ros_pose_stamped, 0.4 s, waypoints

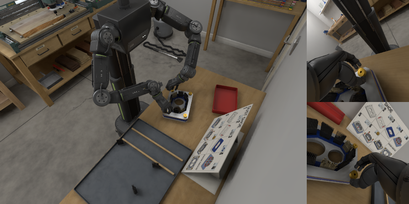R 426 -146 912, 0 1 -100, 100 -7 0, 31, tips 13 17 105, 20 61 105, 5 61 105, -8 34 55, -18 33 50. L 361 34 911, 1 0 -100, 86 50 1, 31, tips 12 -17 105, 20 -61 105, 6 -61 105, -8 -34 56, -18 -33 49. Base. Camera 823 -736 1873, -41 48 -78, 80 59 -5
right_pose: {position: {x: 0.4259, y: -0.1464, z: 0.9117}, orientation: {x: -0.731, y: -0.682, z: -0.002, w: 0.004}}
right_gripper: {position: 0.0313}
right_thumb: {thumb_x: 0.0126, thumb_y: 0.0173, thumb_z: 0.1046}
right_index: {index_x: 0.0200, index_y: 0.0612, index_z: 0.1054}
right_middle: {middle_x: 0.0049, middle_y: 0.0613, middle_z: 0.1053}
right_ring: {ring_x: -0.0081, ring_y: 0.0342, ring_z: 0.0554}
right_little: {little_x: -0.0176, little_y: 0.0328, little_z: 0.0500}
left_pose: {position: {x: 0.3613, y: 0.0342, z: 0.9109}, orientation: {x: 0.498, y: 0.867, z: 0.001, w: 0.005}}
left_gripper: {position: 0.0309}
left_thumb: {thumb_x: 0.0124, thumb_y: -0.0175, thumb_z: 0.1046}
left_index: {index_x: 0.0202, index_y: -0.0612, index_z: 0.1052}
left_middle: {middle_x: 0.0057, middle_y: -0.0608, middle_z: 0.1054}
left_ring: {ring_x: -0.0084, ring_y: -0.0340, ring_z: 0.0556}
left_little: {little_x: -0.0183, little_y: -0.0331, little_z: 0.0495}
base: {forward: 0.0000, left: 0.0000, turn_left: 0.000}

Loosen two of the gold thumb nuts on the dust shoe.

right_pose: {position: {x: 0.4254, y: -0.1467, z: 0.9041}, orientation: {x: -0.740, y: -0.673, z: 0.000, w: -0.001}}
right_gripper: {position: 0.0184}
right_thumb: {thumb_x: 0.0127, thumb_y: 0.0243, thumb_z: 0.1046}
right_index: {index_x: 0.0201, index_y: 0.0541, index_z: 0.1054}
right_middle: {middle_x: 0.0049, middle_y: 0.0542, middle_z: 0.1053}
right_little: {little_x: -0.0174, little_y: 0.0328, little_z: 0.0501}
left_pose: {position: {x: 0.3607, y: 0.0340, z: 0.9040}, orientation: {x: 0.507, y: 0.862, z: 0.002, w: 0.004}}
left_gripper: {position: 0.0178}
left_thumb: {thumb_x: 0.0125, thumb_y: -0.0244, thumb_z: 0.1046}
left_index: {index_x: 0.0202, index_y: -0.0546, index_z: 0.1052}
left_middle: {middle_x: 0.0057, middle_y: -0.0527, middle_z: 0.1055}
left_little: {little_x: -0.0180, little_y: -0.0332, little_z: 0.0489}
base: {forward: 0.0000, left: -0.0001, turn_left: 0.000}
